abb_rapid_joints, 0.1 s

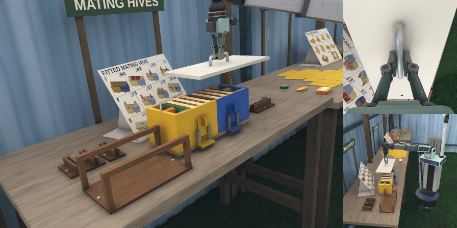R joints 21 105 179 179 0 -105 -49, 790 -284 265, 0 0 -100, -46 89 0, 10. Torso joints 644. Camera 1206 748 408, -19 -93 -31, -97 23 -10
MoveAbsJ [20.9,104.8,179.3,179.3,-0.2,-104.6,-48.7], vmax, fine, tool0;
g_MoveTo 10.5;
Set_torso [643.6];

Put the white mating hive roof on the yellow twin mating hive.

MoveAbsJ [15.7,104.2,178.6,178.6,-0.2,-104.0,-43.9], vmax, fine, tool0;
g_MoveTo 0.7;
